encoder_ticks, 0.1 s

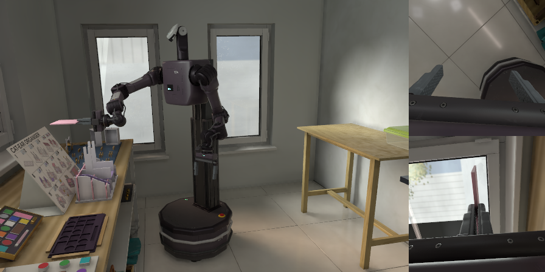R joints 72 13 -91 70 -57 -106 -110, 675 -142 989, 77 -64 1, 1 0 -100, 4. L joints -31 -9 43 116 -61 -68 30, 245 371 692, 17 3 -99, 17 -99 0, 110. Torso joints 711. Base. Camera 1280 1463 1251, -67 -71 -22, -72 69 -3
2864,2191,1007,2844,1398,837,791,4,1700,1951,2535,3370,1352,1279,2394,110,711,0,0,2048

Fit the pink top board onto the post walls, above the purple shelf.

2864,2190,1007,2843,1398,836,791,0,1701,1951,2535,3369,1351,1279,2394,110,711,8,57,2060
